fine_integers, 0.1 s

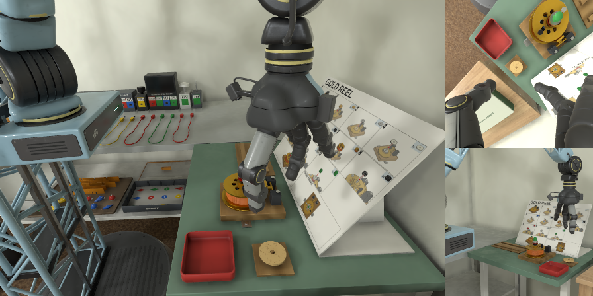R 567 -341 185, 1 -1 -100, 78 62 0, 78, tips 0 -59 176, 30 125 157, 0 43 178, -30 125 157. Camera 444 -643 420, 9 88 -47, 99 -12 -4
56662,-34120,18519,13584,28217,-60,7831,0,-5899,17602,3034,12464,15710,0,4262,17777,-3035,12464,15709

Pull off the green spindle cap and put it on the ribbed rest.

56518,-33079,18404,15876,26999,-72,5955,0,-4899,17602,3034,12473,15702,0,3062,17777,-3034,12473,15702
